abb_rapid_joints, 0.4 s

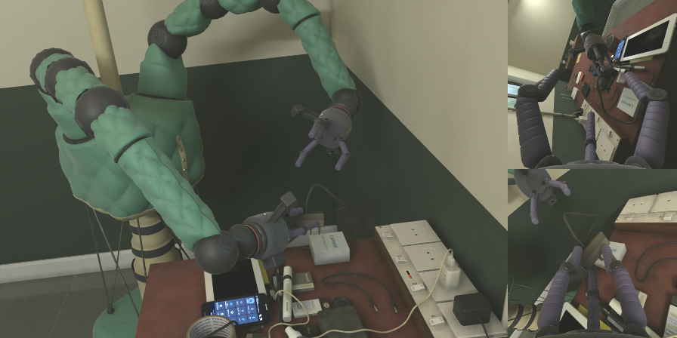R joints 16 80 1 48 54 77 45, 685 -58 871, 3 96 -27, 100 -1 7, 36. L joints 17 48 22 73 70 67 2, 635 69 959, 24 -95 -19, -84 -10 -54, 98. Torso joints 248. Camera 1212 -733 1427, -62 65 -44, 75 65 -10
T_ROB_R: MoveAbsJ [15.5,80.4,0.7,47.9,53.8,77.1,45.4], vmax, fine, tool0;
T_ROB_R: g_MoveTo 35.6;
T_ROB_L: MoveAbsJ [16.8,48.0,21.8,73.2,70.0,66.6,1.8], vmax, fine, tool0;
T_ROB_L: g_MoveTo 98.0;
Set_torso [248.3];

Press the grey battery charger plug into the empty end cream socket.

T_ROB_R: MoveAbsJ [15.9,82.2,0.2,46.3,55.3,79.3,47.0], vmax, fine, tool0;
T_ROB_R: g_MoveTo 0.5;
T_ROB_L: MoveAbsJ [15.9,50.1,20.9,70.8,69.1,66.2,2.4], vmax, fine, tool0;
